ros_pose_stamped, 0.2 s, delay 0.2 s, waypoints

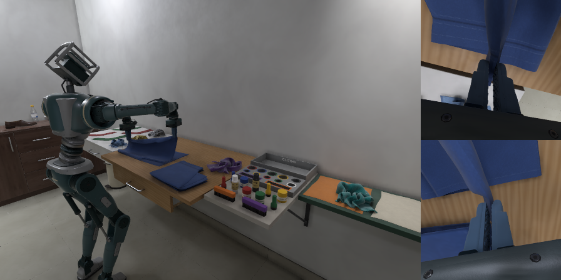R 504 -329 989, 0 0 -100, 99 -11 0, 5. L 457 111 923, -1 1 -100, -99 11 1, 8. Base. Camera -642 -1325 1403, 82 50 -29, 52 -85 -1
right_pose: {position: {x: 0.5037, y: -0.3291, z: 0.9892}, orientation: {x: 0.747, y: 0.665, z: 0.002, w: 0.001}}
right_gripper: {position: 0.0047}
left_pose: {position: {x: 0.4574, y: 0.1107, z: 0.9232}, orientation: {x: 0.667, y: -0.745, z: -0.005, w: 0.001}}
left_gripper: {position: 0.0077}
base: {forward: 0.0000, left: 0.0000, turn_left: 0.000}

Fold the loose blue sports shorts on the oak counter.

right_pose: {position: {x: 0.5325, y: -0.3323, z: 0.9500}, orientation: {x: 0.744, y: 0.668, z: 0.001, w: 0.000}}
right_gripper: {position: 0.0000}
left_pose: {position: {x: 0.4721, y: 0.1097, z: 0.9050}, orientation: {x: 0.675, y: -0.737, z: -0.004, w: -0.002}}
left_gripper: {position: 0.0042}
base: {forward: 0.0001, left: -0.0001, turn_left: 0.000}
